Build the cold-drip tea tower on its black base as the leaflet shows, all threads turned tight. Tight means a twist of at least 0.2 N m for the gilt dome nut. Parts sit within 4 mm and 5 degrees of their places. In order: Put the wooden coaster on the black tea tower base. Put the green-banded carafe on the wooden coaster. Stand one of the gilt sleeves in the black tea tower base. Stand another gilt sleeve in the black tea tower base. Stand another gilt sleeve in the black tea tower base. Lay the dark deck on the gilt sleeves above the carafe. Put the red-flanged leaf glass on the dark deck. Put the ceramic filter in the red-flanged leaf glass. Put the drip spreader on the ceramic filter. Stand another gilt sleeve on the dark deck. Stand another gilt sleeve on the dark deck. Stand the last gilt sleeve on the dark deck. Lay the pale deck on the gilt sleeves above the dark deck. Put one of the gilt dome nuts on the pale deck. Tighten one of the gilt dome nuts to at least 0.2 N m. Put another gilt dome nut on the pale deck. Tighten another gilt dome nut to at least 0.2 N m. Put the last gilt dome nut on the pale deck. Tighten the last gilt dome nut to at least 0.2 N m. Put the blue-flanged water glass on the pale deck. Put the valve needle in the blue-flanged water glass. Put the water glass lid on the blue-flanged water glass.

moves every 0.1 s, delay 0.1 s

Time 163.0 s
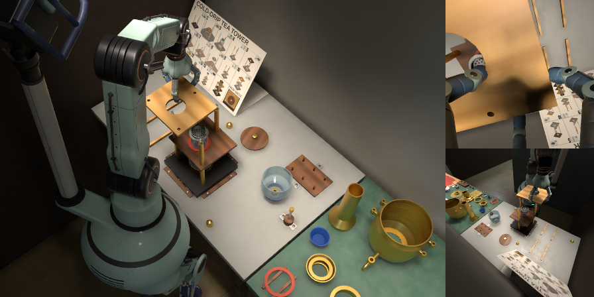C556 R468795501499600501517499599078t500450646i539523646m460522646e445687428

R513511451499506500500
R509508465499505499500i474477490
R505505481498503499500
R502501495
R501500500
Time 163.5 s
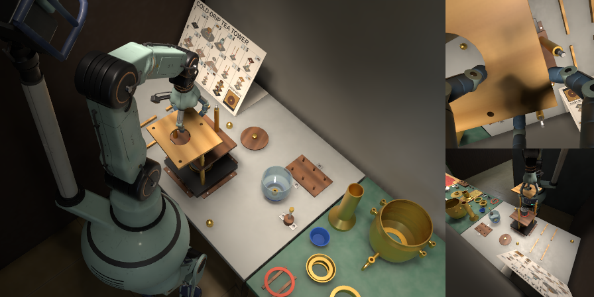C556 R473800482500600501525499597078t500449646i540522646m461522646e440686419

Ri475477491m529475488
hold
hold
R505500511499499500500
R510501523499498500500
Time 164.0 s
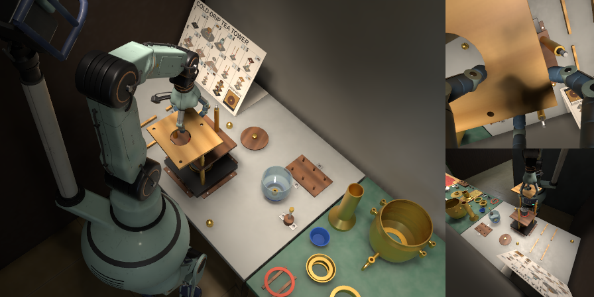C556 R474800483500600500525500597078t500449646i540522646m461522646e441686421

R515502536499497500500
R517502542499497500500
R517502542499497500500i476478491m528474488
R516503537499497500500
R510508524
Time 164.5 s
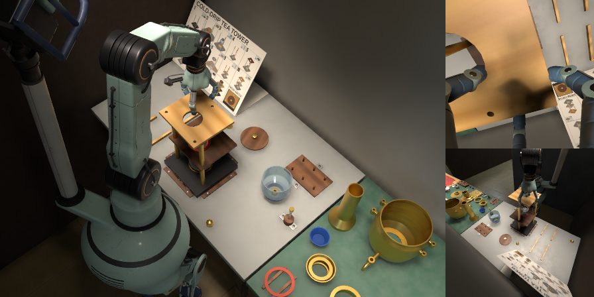C556 R482801504500600498519502598078t500449646i540522646m461522646e451690441

R505512513
R502510505
R501506501i477478492m527474488
R500504500
R500504500
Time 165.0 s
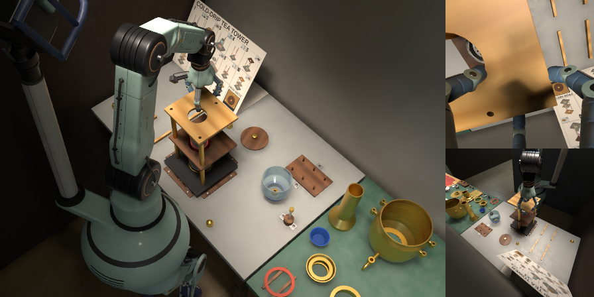C556 R484806508500600498519502598078t500449646i540522646m461522646e453692446

R500503500500499500500
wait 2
Ri478478492m527473488
hold
R500501500
R500502500
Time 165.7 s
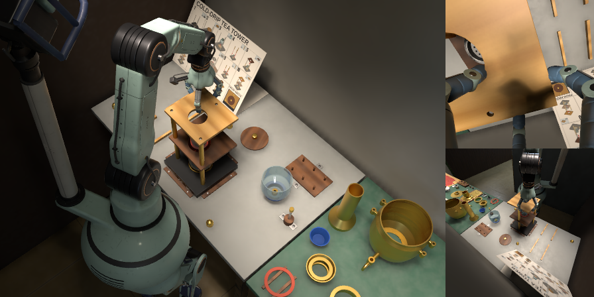C556 R484807508500600498518502598078t500449646i540521646m461521646e454692447

R500504500
R500505499
R500506499i479478493m526473488
R500506500
hold
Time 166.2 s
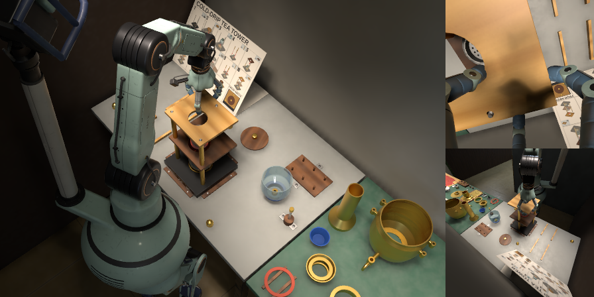C556 R484810508500600498518502598078t500449646i540521646m461521646e454693448

hold
hold
R501500500
R501498500
hold
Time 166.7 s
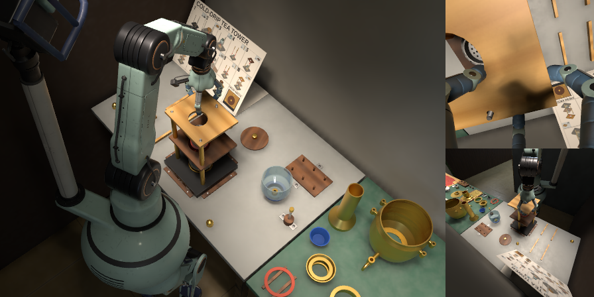C556 R484810508499600498518502598079t500448646i541520646m461521646e455693449

R499499501
R498499501500500499500
R498499500
R498499498
R499500497
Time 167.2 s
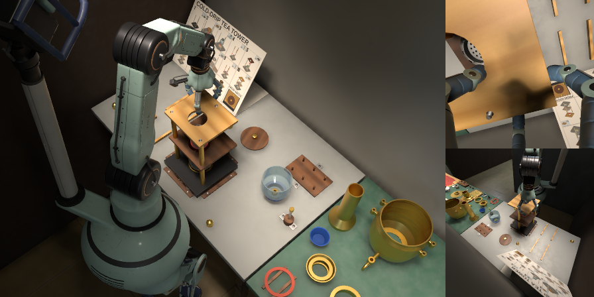C556 R484810508500600499518501598079t500449646i541521646m460521646e454693448

R500500497
R501500498
R501501499
R500502500i480479493m526473488
R499502500
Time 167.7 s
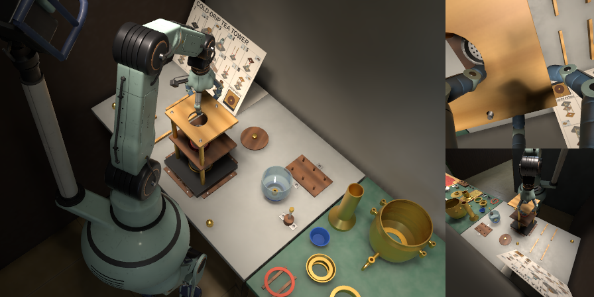C556 R484810508500600499518501598079t500448646i541520646m460521646e454693448

hold
hold
R500501500t500525495i484484495m523482492
R501502500500501500500t500509499i495494499m507492498
Rt500499500i501500500m499500500
Rt500497500i503502500m497501500
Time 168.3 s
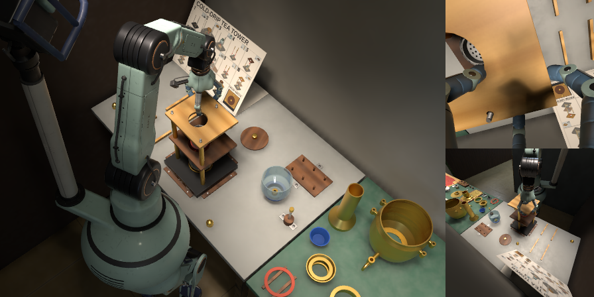C556 R484811508500600499519501598079t500448646i541520646m461521646e455693449

Rt500496500i504503500m495502500
R500498500t500493500i509507500m489506500
R500489500i507506500m491506500
R500479500t500500501i504505500m495505500
R500470500m499502500
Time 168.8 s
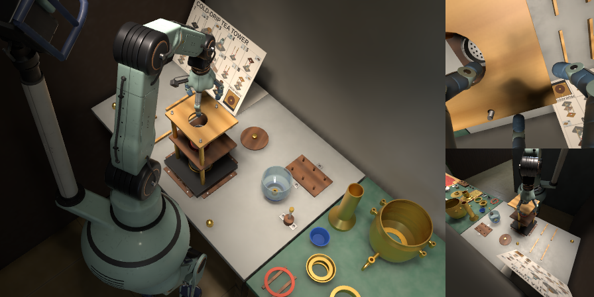C556 R484808508500600499519501598100t500440646i550527646m450527646e453692446

R500465500
R500470500
R500480500501500501500
R500490501
R500497500
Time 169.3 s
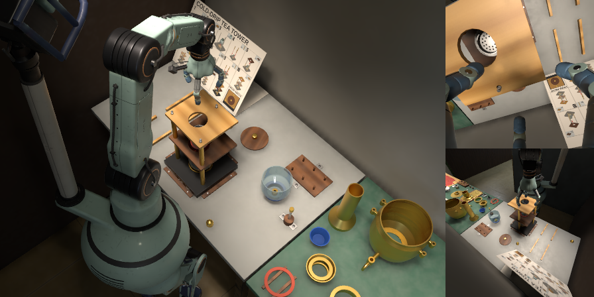C556 R484793508500600500519500598098t500443647i550528646m450528646e450690439

hold
hold
B499501500
B495506500
R500500500 B490512500
B486517499
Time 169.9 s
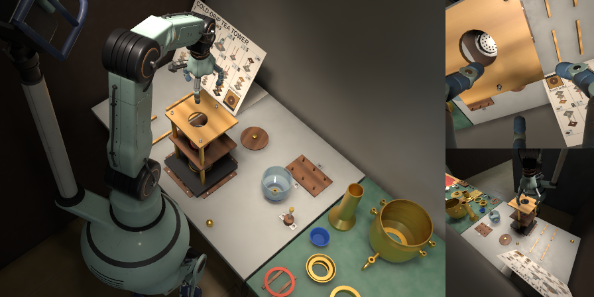C556 R483793508499600500519501598098t500443647i550528646m450528646e447690439

B481523499
B477527499
B475530500
B473533500
B472535499
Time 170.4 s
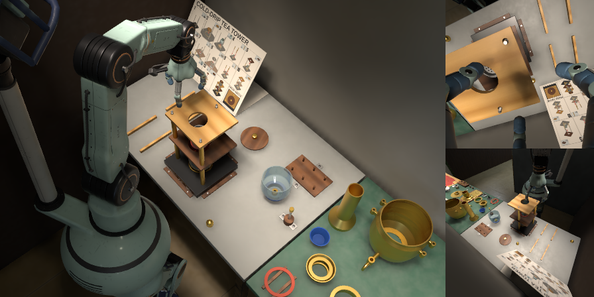C556 R465793503499600500519500598098t500443647i550528646m450528646e428690434

B471535499
B471535499
B473532500
B475530500
B478526499
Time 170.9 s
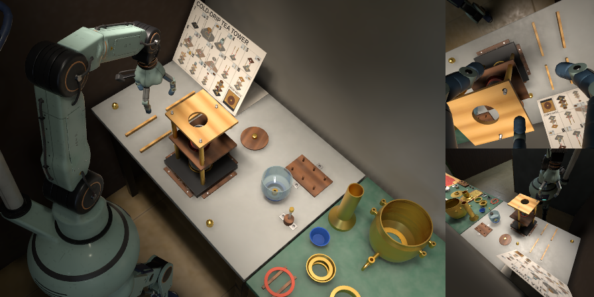C556 R441793497500600500519500598098t500443647i550528646m450528646e405690428

B483522499
B487517500
B491511500
hold
hold
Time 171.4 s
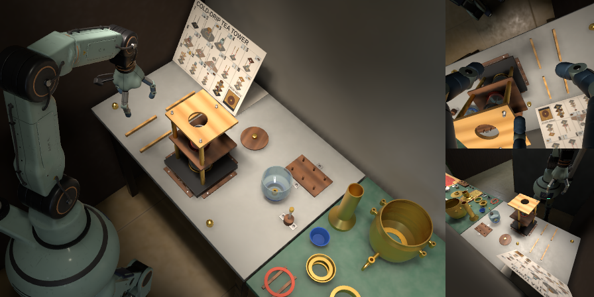C556 R429793494500600500520500598098t500443647i550528646m450528646e395690425

R502501500500500500500
hold
hold
hold
hold
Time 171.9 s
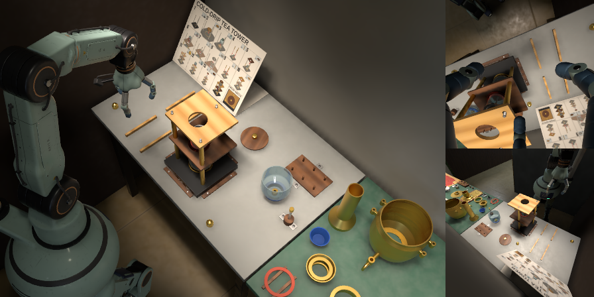C556 R430793494500600500520500598098t500443647i550528646m450528646e395690425

hold
R506510489500495500500t500509499i491495500m509495500
R513522476500489500500t500512499i489494500m511494500
R520531466500484500500t500511500i489494500m511494500
R525537461500482500500t500511500i489494500m511494500
